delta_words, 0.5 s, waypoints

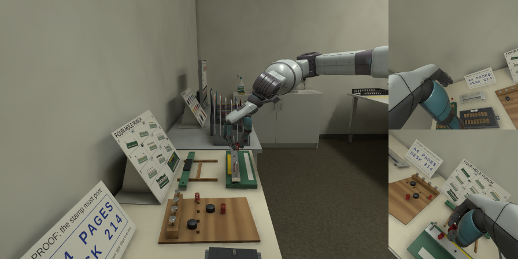R 157 319 921, -1 100 0, -100 -1 -6, 8, tips 21 44 153, 33 74 155, 9 70 154. L 111 -110 402, 0 100 0, 98 0 20, 119, tips 22 14 152, 30 -130 154, 6 -130 154. Camera 479, -1 26 96, 100 4 0

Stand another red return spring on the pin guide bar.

R right 3 down 39 away 72 tipaway 0 close 8t500504499i500497499m500498499 L right 0
